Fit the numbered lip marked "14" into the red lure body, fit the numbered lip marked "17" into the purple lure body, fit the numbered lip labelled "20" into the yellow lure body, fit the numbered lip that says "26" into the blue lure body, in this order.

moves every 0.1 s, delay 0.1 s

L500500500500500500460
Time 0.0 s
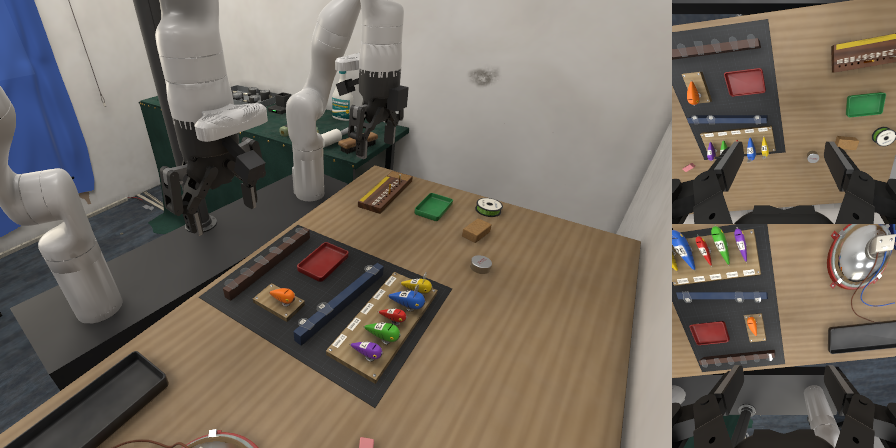C534 R458577370500600500434500425085e380488368 L518579434500600500567500575085e514489512

R497500497 L502502498500497500460
R493500492 L504505494500493500460
R485500483 L507511487500486500500e501503486
R477500473 L509516481500478500460e494502478
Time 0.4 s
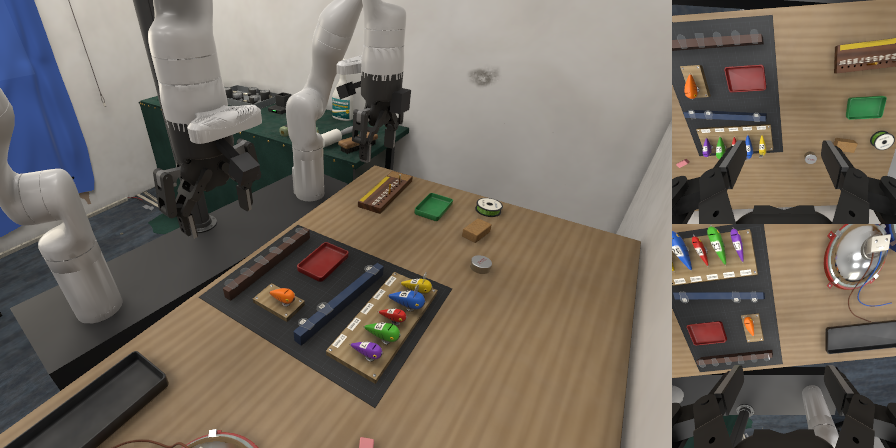C534 R454577366500600500434500425085e376488369 L520582431500600500557500582067e515490509

R470500465 L512519477500473500460e491503472
R466500462 L514520475500471500463e490504470
R464500460 L514520474500471500500e489505468
R464500459 L513520474499471499500e488506468
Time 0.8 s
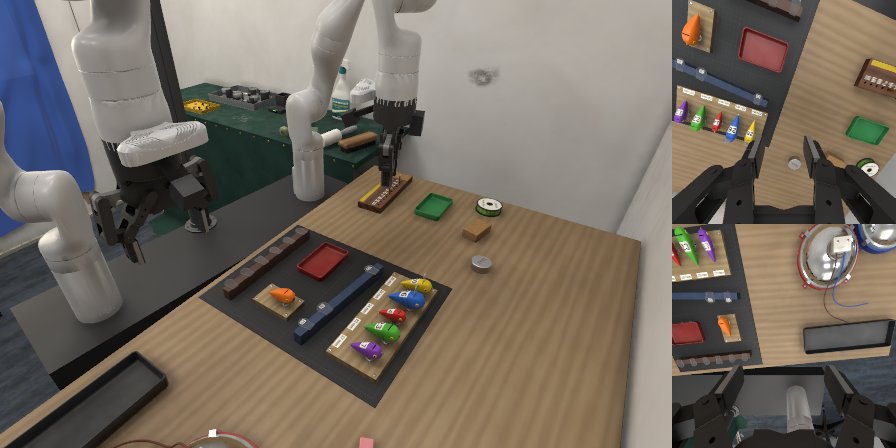C534 R440578350500600500434500425085e365486373 L526590421499600501518499598034e511492495

R464500459 L514521475499470499500e488508467
R464500459e476506486 L515521474499470499500e487510465
R465501461e470513471 L514521474500470500500e488513465
R468501464e468518465 L513520475499471499500e494515468
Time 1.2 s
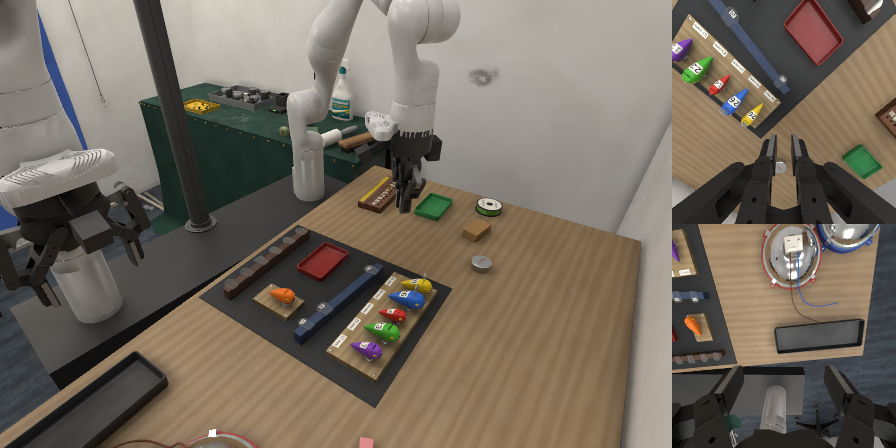C534 R424577332500600500434500425085e354489367 L532600409499600501472499596016e506497479

R475500471e472519467 L514520476499472499500e500516472
R483500480e481516474 L513520476499472500500
R491500488e489511482 L513521477500472500500
R496500495e496506491 L511521480500471499500
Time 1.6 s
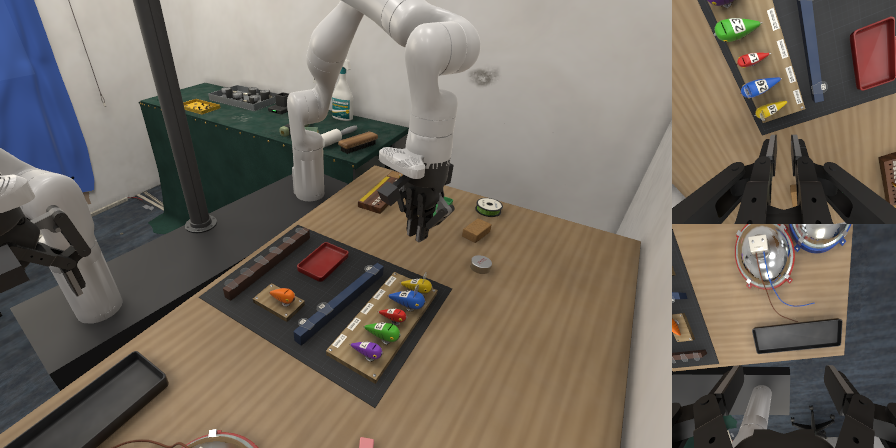C534 R416577323501600500434501425085e344496356 L538608399500600500434499575016e507506467

L509520483499476499500
L506519488499487500500
L505517493
L502512497
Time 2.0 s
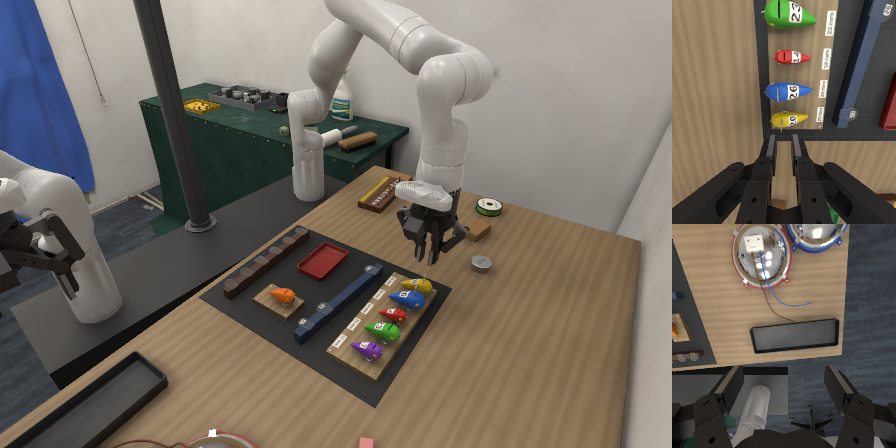C534 R416577322500600500434500425085e344496355 L541617393500600501418499557016e508512460

L501505499
L500503500
hold
L500501500
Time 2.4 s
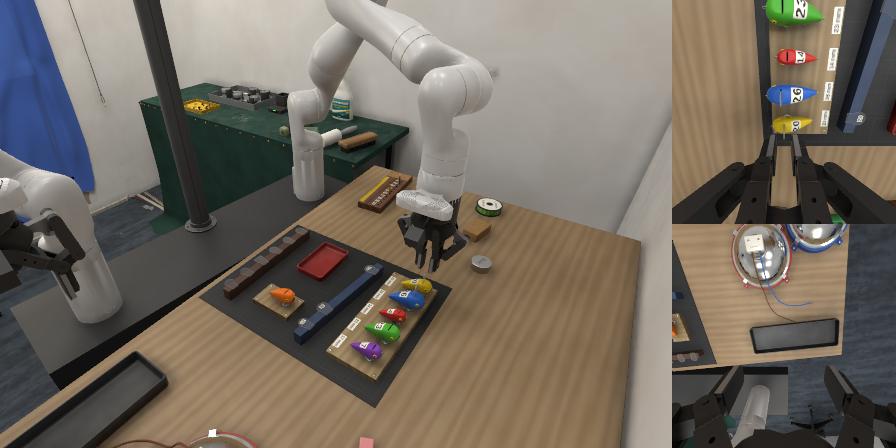C534 R416577322500600500434500425085e344496355 L541619393500600500418500558016e509512459

hold
L500500500
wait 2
L500503500
L500507501
L500510501
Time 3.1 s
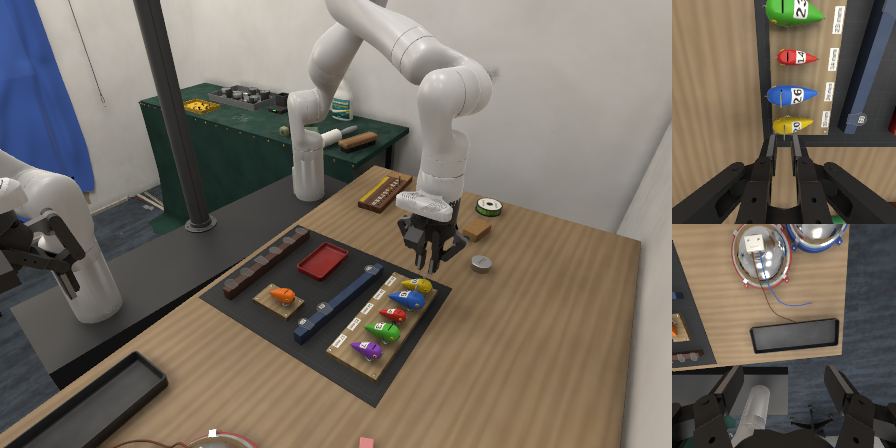C534 R416577322500600500434500425085e344496356 L541620393500600500418500558016e509513459

L500509500
L500506500
L500504500
L500503500
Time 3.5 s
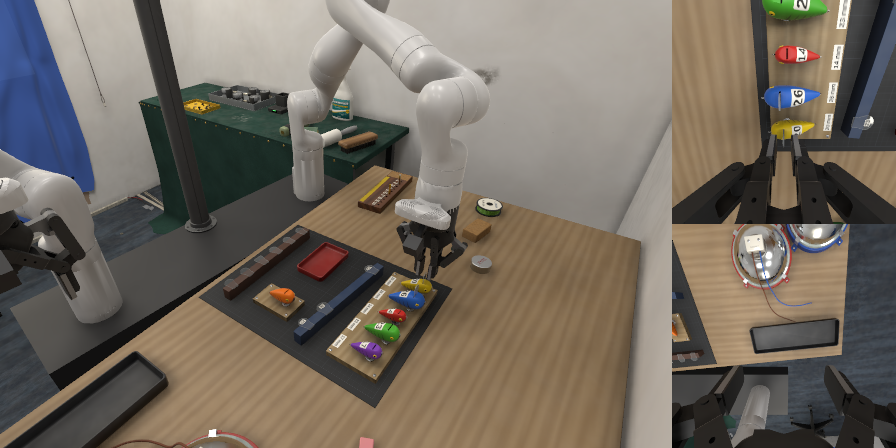C534 R416577322500600500434500425085e344496356 L541623393500600500418500558016e509513458

L500502500
L500501500
hold
L500500500500500499484
hold
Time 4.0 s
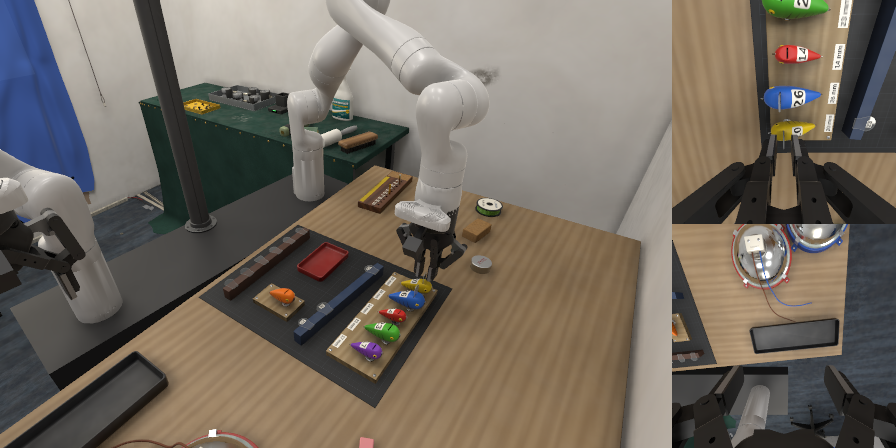C534 R416577322500600500434500425085e344496355 L541624393500600500418500558016e509514458

L500500500500500500500
hold
hold
hold
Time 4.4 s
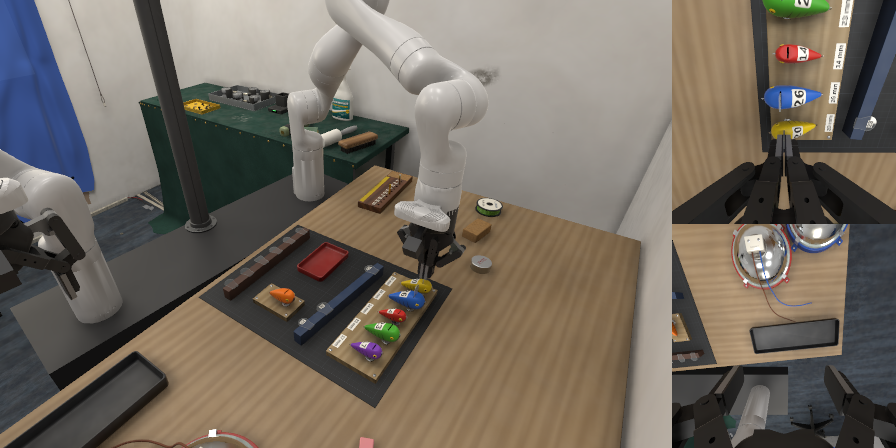C534 R416577322500600500434500425085e344496355 L541624393500600500418500558001e509513458

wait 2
L500497500
L500492500
L500485500
L499480498
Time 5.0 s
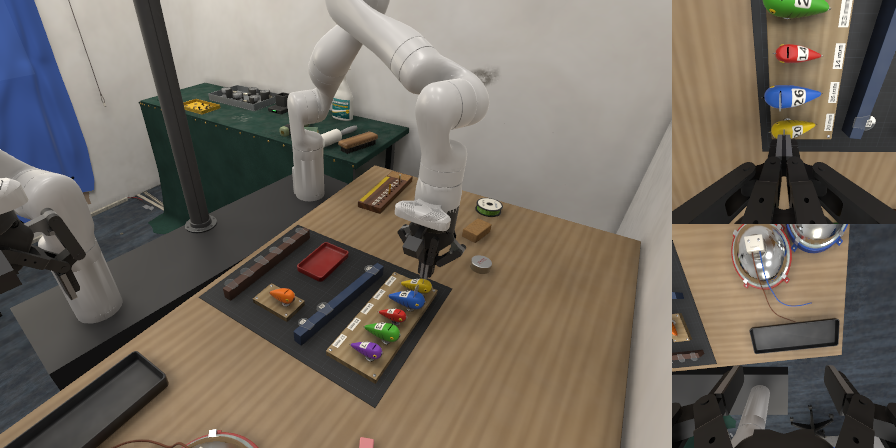C534 R416577322500600500434500425085e344496355 L541622393500600500418500558000e509513459

L494477492497500502500
L487478485495500504500
L480485473491500507500
L473497466488500509500
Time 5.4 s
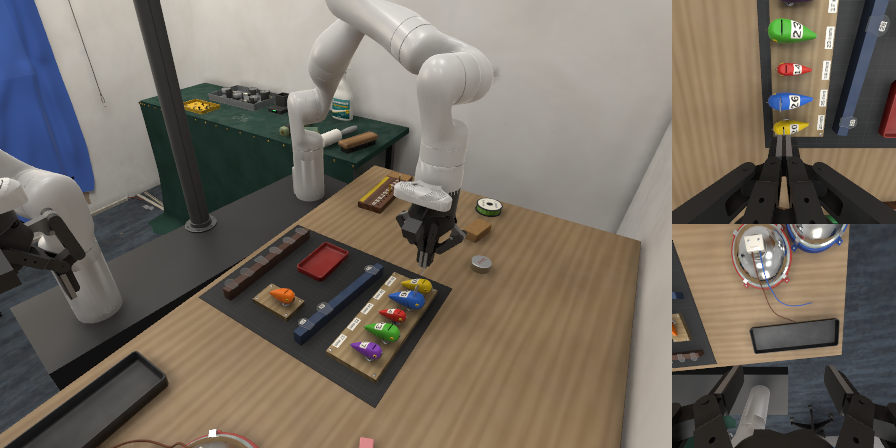C534 R416577322500600500434500425085e344496355 L537612388496600494418501558000e509511461

L476510469488500508500
L482517477491500506500
L492520488495500504500
L497518497
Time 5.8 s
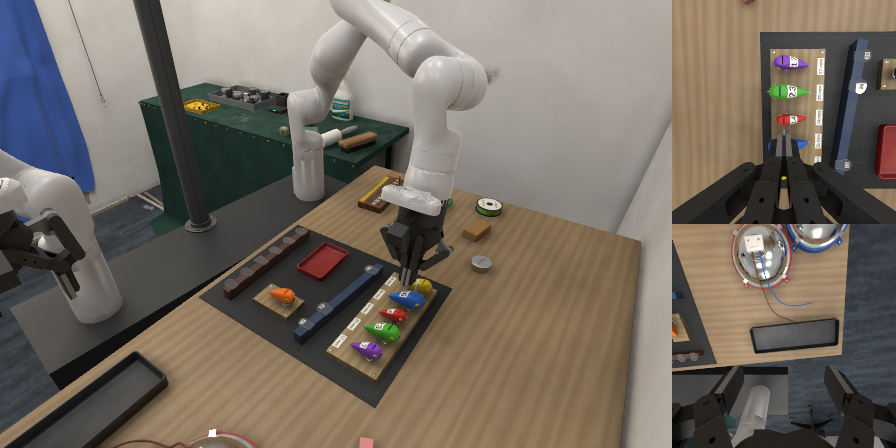C534 R416577322500600500434500425085e344496356 L528617376486597480418500558000e512513460

L500512500
L499508500
L500504500
hold
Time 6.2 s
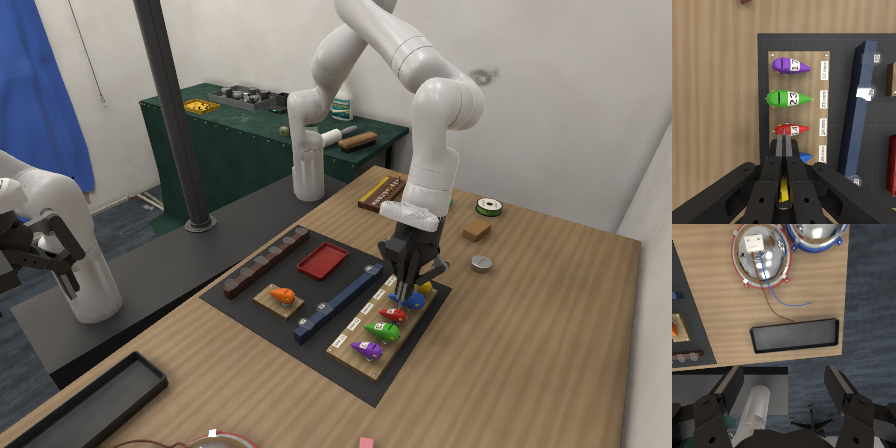C534 R416577322500600500434500425085e344496355 L528621376485597479418500558000e513513460

L500502500
hold
hold
hold
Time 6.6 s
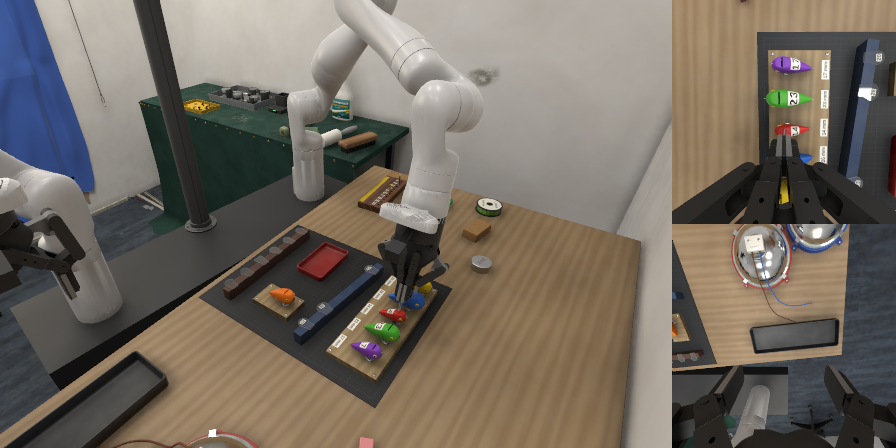C534 R416577322500600500434500425085e344496355 L528622376485597479418500558000e513514460

L500502501
L501504501
L501505500
L500505500
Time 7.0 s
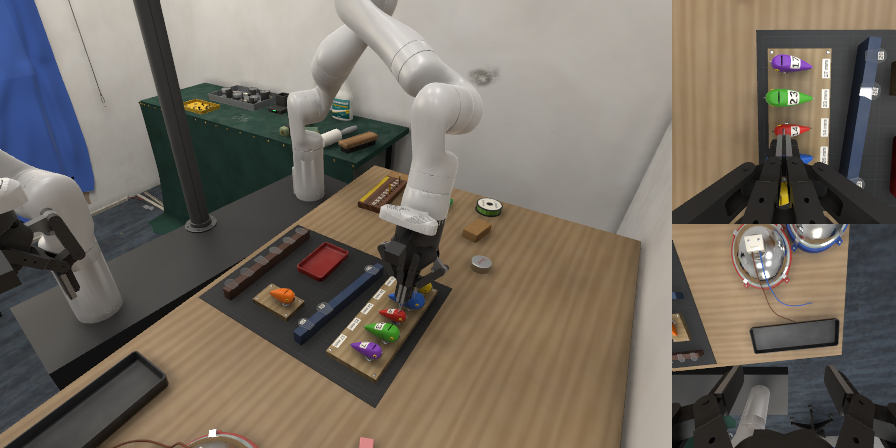C534 R416577322500600500434500425085e344496355 L528623376485597479418500558000e513514460

L500503501501500499500
L500502501503500498500
L499502499507500495500
L498503498512500492500
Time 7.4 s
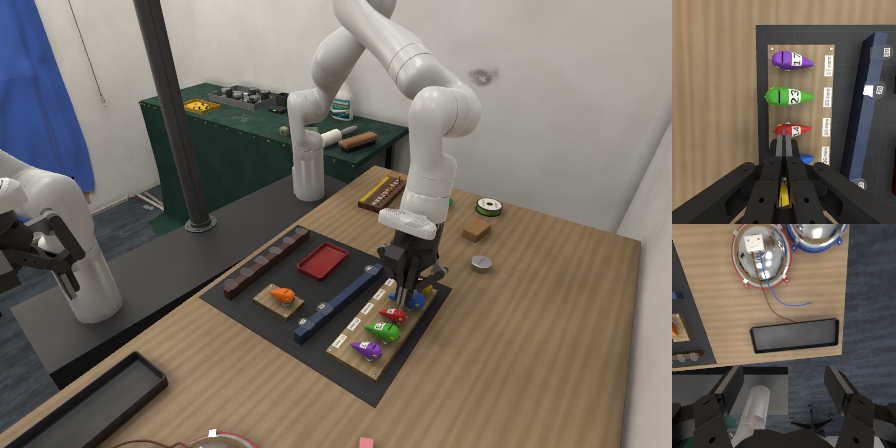C534 R416577322500600500434500425085e344496356 L528624376489598484418500558000e510516456

L498505497513500491500
L498507497512500492500
L499508498507500495500
L500509500
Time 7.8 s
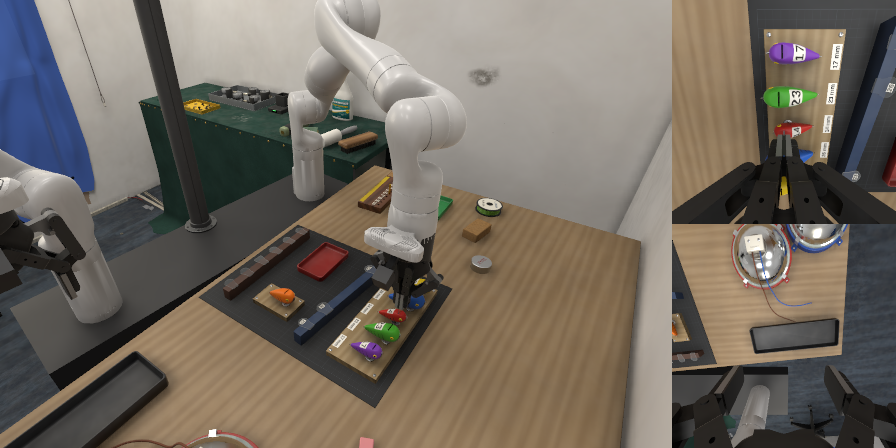C534 R416577322500600500434500425085e344496356 L527625374500600500418500558000e503524446

L500508501
L500510501
hold
hold
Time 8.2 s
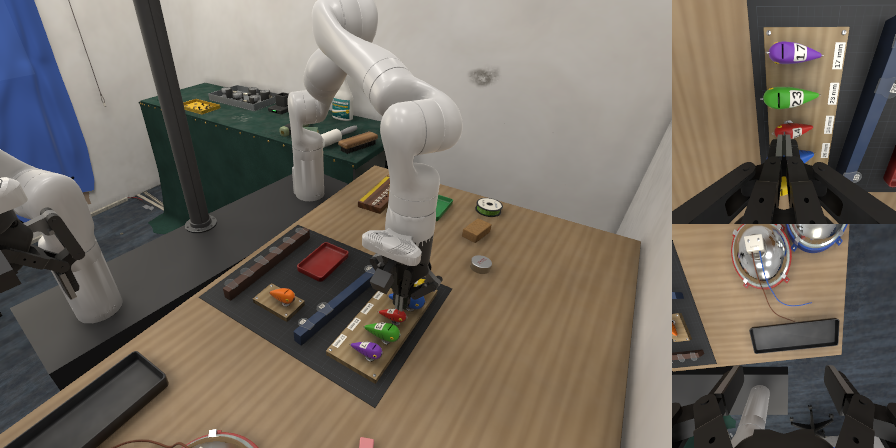C534 R415577323500600500434500425085e344496356 L527625374501600499418501558000e503524446

L500507501
L500504501
L500502501
L500500501
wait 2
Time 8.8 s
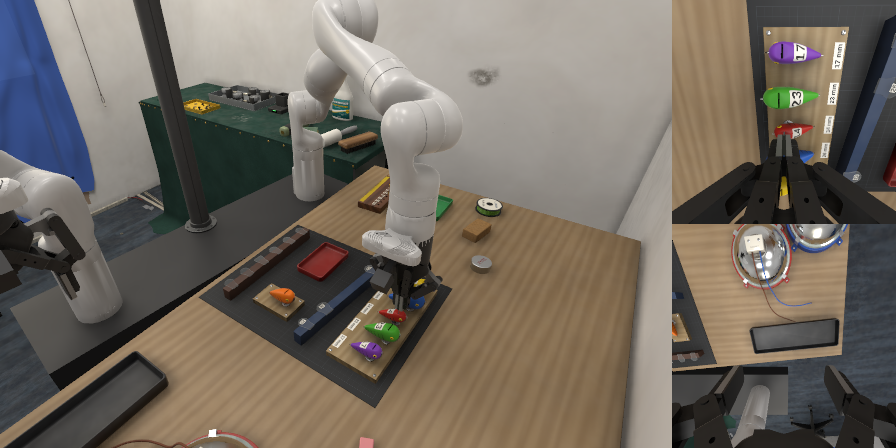C534 R416577322500600500434500425085e344496355 L527625374500600500418500558000e503524446

L500499500500500500510
hold
hold
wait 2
L500500500
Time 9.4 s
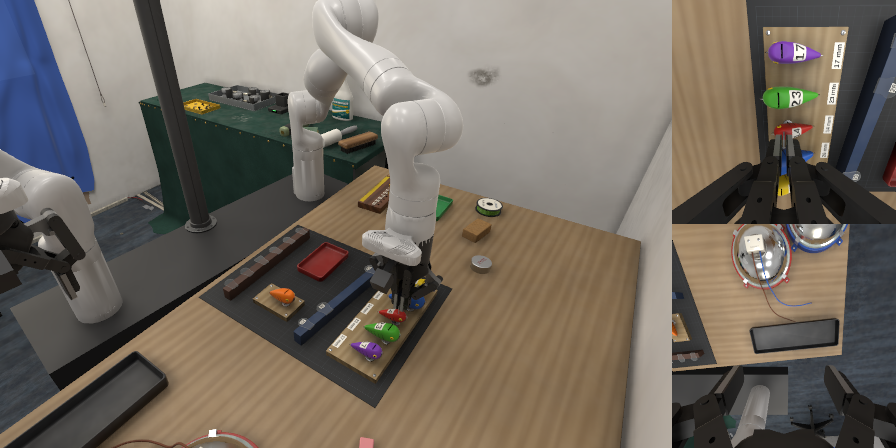C534 R416577322500600500434500425085e344496355 L527625374500600500418500558016e503523447

hold
hold
hold
L500493500
L501486501
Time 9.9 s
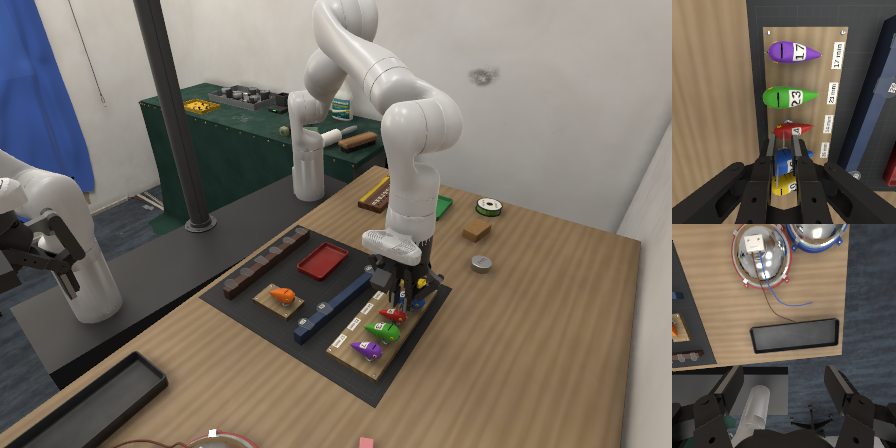C534 R416577322500600500434500425085e344496356 L527624375500600500418500558016e503523447

L508479507497500502500
L515480515493500505500e512476526
L520486519491500507500
L516495518491500507500
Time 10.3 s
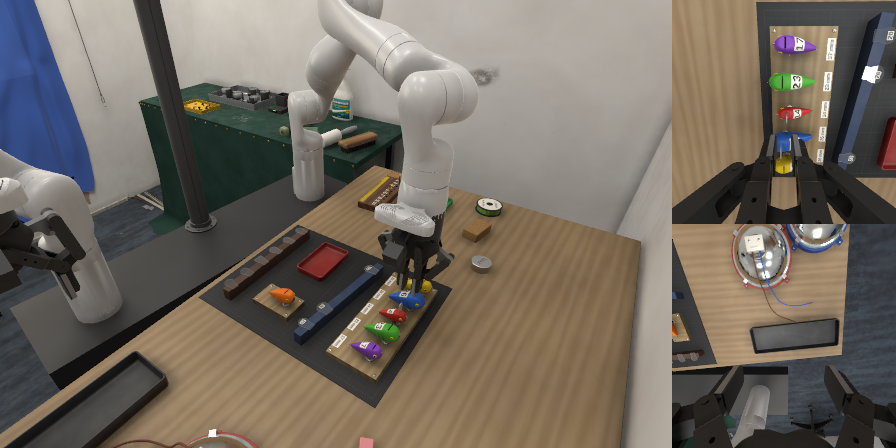C534 R416577322500600500434500425085e344496355 L532616380494599491419500558016e508515456

L511501513494500504500
L507502507
L501502502499500501500
L502503502
